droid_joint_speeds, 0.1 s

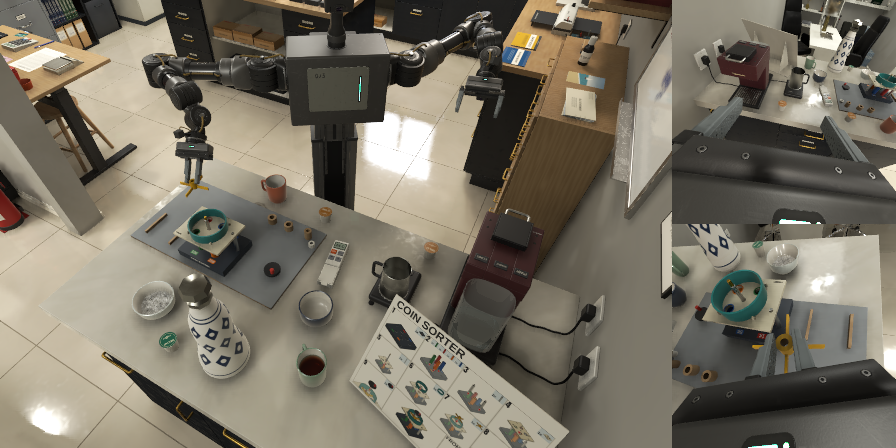R joints 90 103 -87 143 -56 -34 -49, 406 -508 186, 75 -13 -64, -18 -98 -1, 22. L joints 80 128 -62 144 -24 15 -80, 338 431 362, 84 -41 -36, -46 -88 -8, 110. Torso joints 808. Base. Camera 1453 -108 1090, -67 5 -74, 8 100 0

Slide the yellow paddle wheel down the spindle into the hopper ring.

[0.09, -0.96, 0.44, -0.17, -1.26, -0.03, 1.26, 1.00, 0.00, 0.00, 0.00, 0.00, 0.00, 0.00, 0.00, 0.00, 0.000, 0.000, 0.000, 0.00]
